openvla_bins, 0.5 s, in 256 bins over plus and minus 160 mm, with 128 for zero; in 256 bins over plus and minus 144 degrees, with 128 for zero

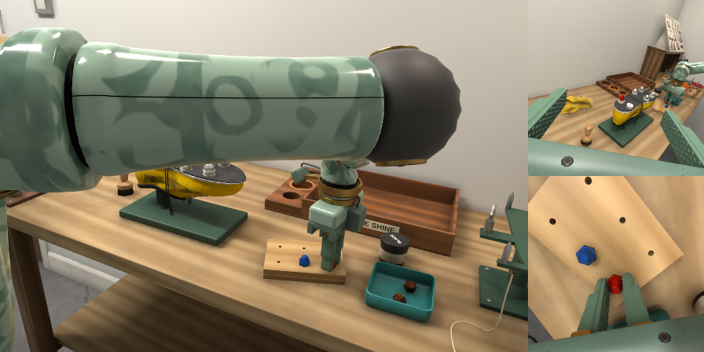R 116 146 690, -3 92 40, 57 -31 76, 17. L -533 -199 777, 96 0 27, 25 39 -89, 110. Base. Camera 1189, 3 -92 -38

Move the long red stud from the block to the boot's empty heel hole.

127 102 118 128 126 127 0 128 128 128 128 128 128 255 128 128 128
